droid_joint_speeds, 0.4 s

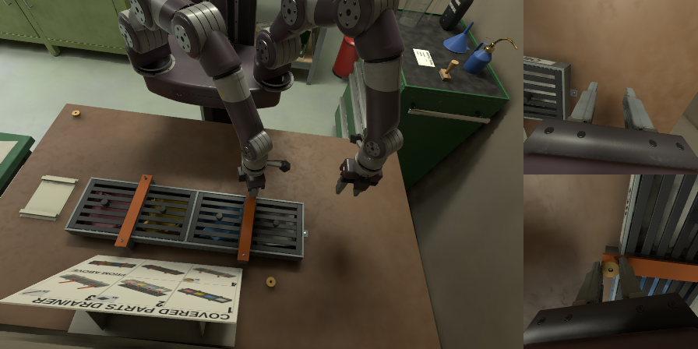R joints -49 45 29 70 0 35 122, 362 162 72, 0 0 -100, 95 30 0, 28. L joints 39 29 25 94 0 33 -40, 370 445 146, 0 0 -100, 0 100 0, 42. Torso joints 812. Base. Camera 770 166 812, -53 3 -85, -8 99 8

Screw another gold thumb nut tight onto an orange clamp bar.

[0.01, 0.01, -0.01, -0.01, 0.02, 0.01, 1.55, 0.81, 0.00, 0.01, 0.00, -0.01, 0.00, 0.00, 0.00, 0.55, 0.000, 0.000, 0.000, 0.000]
